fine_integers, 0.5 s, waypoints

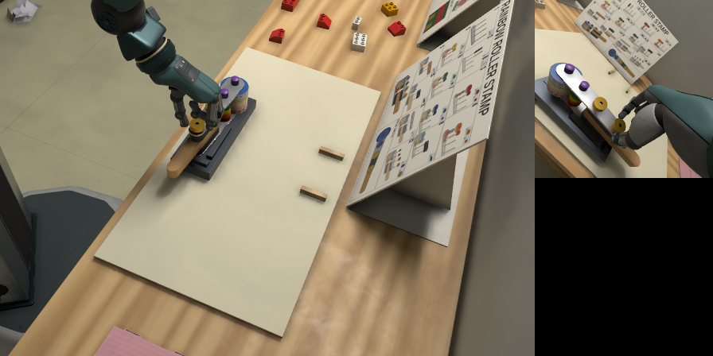R 383 -162 106, 0 0 -100, 87 -49 0, 16, tips 11 25 125, 19 68 125, 7 45 70. Base. Camera 289 -805 763, 22 59 -78, 97 -24 10
38316,-16227,10649,-27064,-15878,6,1645,1129,2504,12478,1872,6828,12509,687,4470,6978,0,0,0

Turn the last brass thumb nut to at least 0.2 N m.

38321,-16237,10666,-27064,-15875,3,0,687,4222,12411,2574,5112,12277,685,4465,6984,2,0,2
